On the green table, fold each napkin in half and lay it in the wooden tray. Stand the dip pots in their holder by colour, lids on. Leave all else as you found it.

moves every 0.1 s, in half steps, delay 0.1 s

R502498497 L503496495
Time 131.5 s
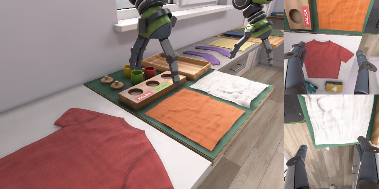C530 R610565432500600500432500574126t500425646i512574647m488574647e646479378 L506546361500600500568500426126t500575645i512426647m488426647e548460313

B502498502
B507492506
B515483513
L504498500 B523474520
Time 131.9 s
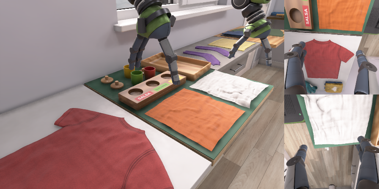C530 R609565433500600500432500573126t500425646i512574647m488574647e645479380 L505546361500600500568500427126t500575645i512426647m488426647e547459314

B531466526
B537460531
B541455535
B544452538
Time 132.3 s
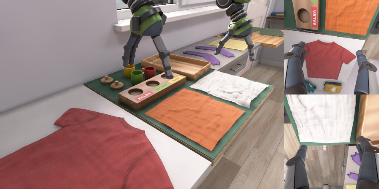C530 R598565450500600500426500567126t500425646i512574647m488574647e639478397 L501546369500600500574500433126t500575645i512426647m488426647e546458324

B547450539
B548449540
B547450540
B544452538
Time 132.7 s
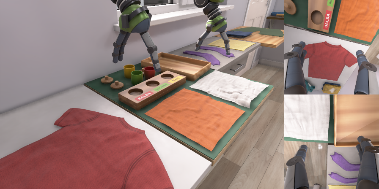C530 R581565471500600500419500559126t500425646i512574647m488574647e627479422 L493546380500600500581500441126t500575645i512426647m488426647e543459339

B541456535
B536461531
B530467526
B523474520
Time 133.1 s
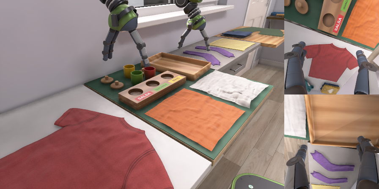C530 R564566487500600499414500550126t500425646i512574647m488574647e614479444 L485546388500600499586499450126t500575645i512426647m488426647e539460352

B516483514
B508492507
hold
hold
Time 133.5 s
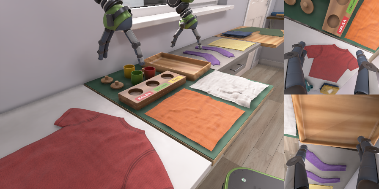C530 R557566492500600500412500547126t500425646i512574647m488574647e608479452 L481546391500600499588499453126t500575645i512426647m488426647e537460358

hold
hold
hold
R495498504505508503500t500501500i500499500m500499500 L512510511499498506500t500498500i500502500m500502500
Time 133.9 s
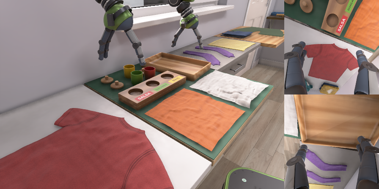C530 R558565491500600500412500548126t500425646i512574647m488574647e608479452 L482546389500600500588500453126t500575645i512426647m488426647e537460358

R489496503511520509500t500510500i500490500m500490500 L523524520499494513500t500490500i500510500m500510500
R479490500521542516500t500512500i500488500m500488500 L549546535499488527500t500488500i500512500m500512500
R470488497529560526500t500511499i500489499m500489499 L576560545501480539500t500489500i500511500m500511500
R468484480531574531500t500510499i500490499m500490499 L602564546501468551500t500489500i500511500m500511500
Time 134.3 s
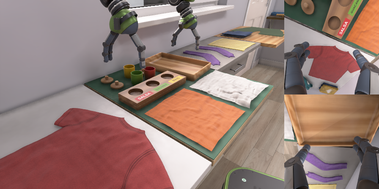C530 R555565492496600507419493558111t500435646i512563647m488563647e610481451 L485551394492600499589506456111t500565646i512437647m488437647e542466358

R470484460529582535500t500511500i500489500m500489500 L621558543504458558500t500489500i500511500m500511500
R481484432522584535500t500512500i500488500m500488500 L637538526510450556500t500489500i500511500m500511500
R496488408513584535500t500512500i500488500m500488500 L651516509515446550500t500489500i500511500m500511500
R515492396501578531500t500512500i500489500m500489500 L658494493520446539500t500489500i500511500m500511500
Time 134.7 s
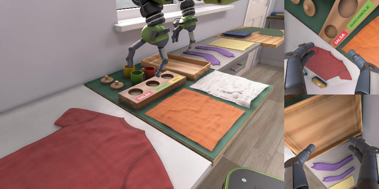C530 R550563487486595526454470583084t500449646i512550647m488550647e620490441 L503559400464593495591534476086t500552646i512449647m488449647e568488351

R531496396491572527500t500507500i500495500m500495500 L662480486523448524500t500496500i500503500m500503500
R542496409485566523500t500501500i500499500m500499500 L662472486526454510500
R549494425480564519500t500505500i500496500m500496500 L661468492526462499500t500498500i500502500m500502500
R551484442478560515500t500518498i500486499m500486499 L659468500526468487500t500483498i500513499m500513499
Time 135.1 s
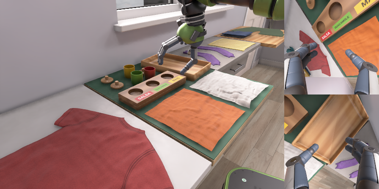C530 R554562471483594529494469595070t500456645i512543647m488543647e636498429 L528557399453588495588548506074t500546646i512455647m488455647e591499336

R554470453475560511500t500502500i500498500m500498500 L656468508525472480500t500496500i500504500m500504500
R554460461475558507500t500496500 L657472515524472474500i500501500m500501500
R555454464476558505500 L658476520521472471500
R553456463477556501500 L659480523516472468500t500503500
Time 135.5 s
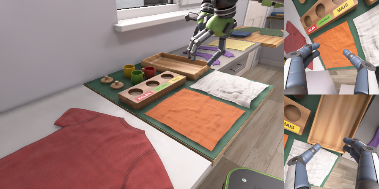C530 R562557464486596522527482595061t500461645i512539647m488539647e647501423 L553552400462592500589537526062t500540646i512461647m488461647e603502324

R552462461478556499500 L659486528514470467500
R551468455477556496500 L657490531510466466500
R550476448479556493500 L658492534508462465500
R547482441478554490500 L655496535503458467500
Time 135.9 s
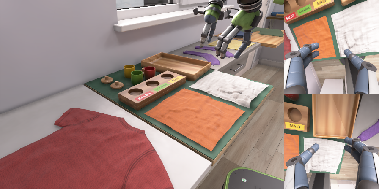C530 R570552457492599514554493584065t500459645i512540647m488540647e656502418 L578550405478597501588520543065t500542646i512460647m488460647e606502317

R544488438481550489500 L652496533502456469500
R537492443484542488500 L628498529499460474500
R530496455487532490500 L600500522497468480500
R519498470492520493500 L563500515498480487500
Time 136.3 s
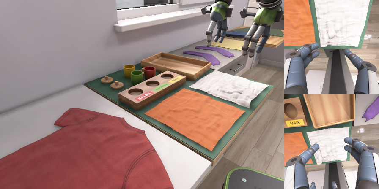C530 R577550448500600505574497567065t500459645i512540647m488540647e663502413 L600549409493600498578507562065t500542646i512460647m488460647e606502315

hold
hold
R502498497500502500500
hold
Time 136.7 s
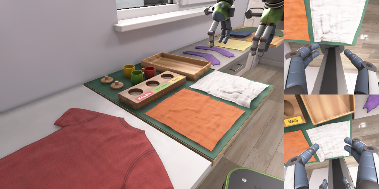C530 R579550446503600502578497562065t500459645i512540647m488540647e665501412 L606550411497600497574504567065t500542646i512460647m488460647e606502316

L501500498
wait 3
R502498497 L502500497
R503498495
hold
L502498497
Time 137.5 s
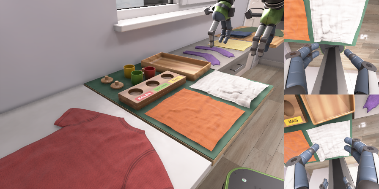C530 R579550445503600502579497562065t500459645i512540647m488540647e666501412 L606550411497600497574504567065t500542646i512460647m488460647e606502315

hold
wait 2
R503502499 L503502499
R503510499e499512502 L503510499e501512498
R501526498e499528502 L503526499e501528498
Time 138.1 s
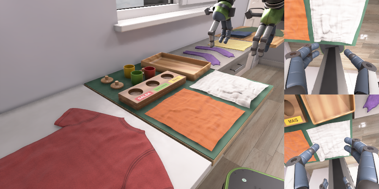C530 R579550445503600502579497562065t500459645i512540647m488540647e666501412 L606550411497600497574504567065t500542646i512460647m488460647e606502315

R501546498e499544502 L501546498e501544498
R501562498e499554502 L501562498e501554498
R501568498e500558500 L501568498e501558498
R501566498e500558500 L501566498e501558498
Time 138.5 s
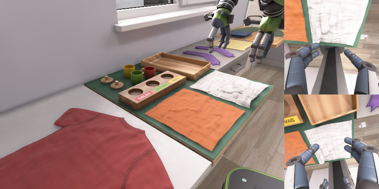C530 R579557445503600502579497562065t500459645i512540647m488540647e666507412 L606557411497600497574504567065t500542646i512460647m488460647e606507315

R501558498e500558500 L501558498e501558498
R501554498e500558500 L501556498e501558498
R503552499e499558502 L501554498e501558498
R503546499e499558502 L501548498e500558500
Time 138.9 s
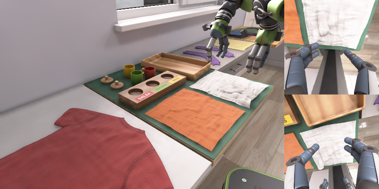C530 R579567445503600502579497562065t500459645i512540647m488540647e666516412 L606567411497600497574504567065t500542646i512460647m488460647e606516315

R501534498e497548501 L501534498e500548500
R501518498
hold
hold
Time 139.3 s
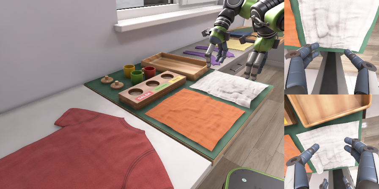C530 R579572445503600502578497562065t500459645i512540647m488540647e666524412 L606572411497600497574504567065t500542646i512460647m488460647e606524315

hold
R501510498500498500500 L502510497
R500522500 L497522496
R497546501500494500500 L494548494501502498500
R495566502500492500500 L491568492501504498500
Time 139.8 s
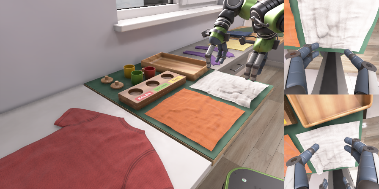C530 R579573445503600502578497562065t500459645i512540647m488540647e666524412 L606573410497600497574504567065t500542646i512460647m488460647e606524315

R495578502500490500500 L490578490501506498500
R495576502500492500500 L492576491
R497564501500494500500 L494564494502504501500
R500548500 L497550496
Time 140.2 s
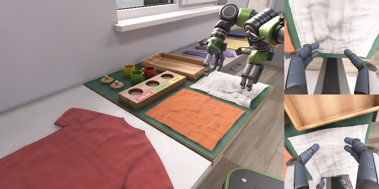C530 R578584446503600502575497566065t500459645i512540647m488540647e664524413 L605584410498600498576503565065t500542646i512460647m488460647e606524314

R500532500 L499534497
R503520499 L501520498
L501510498
R501504498
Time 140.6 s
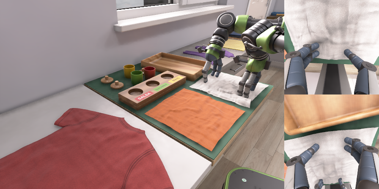C530 R578591446503600502574497567065t500458645i512540647m488540647e663524413 L604591409497600498576503565065t500542646i512460647m488460647e606524314

hold
hold
R504502500t500504500i500496500m500496500 L497502496t500496500i500504500m500504500
R506500501t500512500i500488500m500488500 L497500494t500488500i500512500m500512500
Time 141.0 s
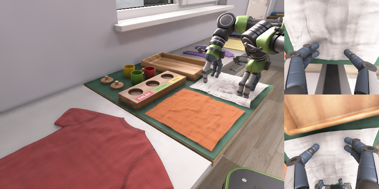C530 R578591446502600502574497567064t500459645i512540647m488540647e663524413 L604591409498600499576502565064t500541645i512460647m488460647e606524314

R510500503i500488500m500488500 L494500494i500512500m500512500
R511500504t500512500i500488500m500488500 L495500493t500488500i500512500m500512500
R511500504t500512500i500488500m500488500 L492500493500500500500t500488500i500513500m500513500
R511500504t500512500i500488500m500488500 L493500492t500488500i500513500m500513500
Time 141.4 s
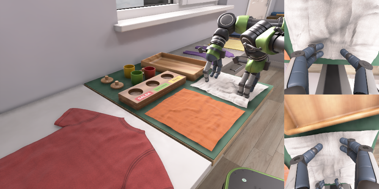C530 R578591446502600502574497567044t500468645i512529647m488529647e664524413 L603591409498600499576503565043t500532646i512471647m488471647e606524314

R510500503500500500500t500512500i500488500m500488500 L492502493t500487500i500511500m500511500
R510502503t500511500i500495500m500495500 L494502494t500494500i500506500m500506500
R510502503t500505500i500496500m500496500 L494502494500500500500t500494500i500503500m500503500
R511502504t500501500i500499500m500499500 L492502493t500487495i500510496m500510496
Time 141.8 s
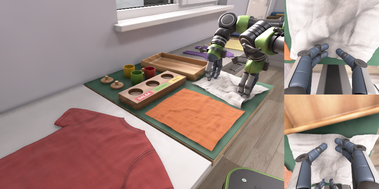C530 R580591447502600501574498567018t500481646i512516647m488516647e664524412 L602591408498600499576502565018t500520646i512485647m488485647e607524313

R511502504t500512495i500489496m500489496 L492502493t500477490i500517493m500517493
R511502504500500500500t500523490i500482493m500482493 L491500495t500479490i500517493m500517493
R510500503t500523488i500482492m500482492 L493498496t500492497i500507498m500507498
R510498503t500493504i500507503m500507503 L494498494t500499500i500502500m500503500
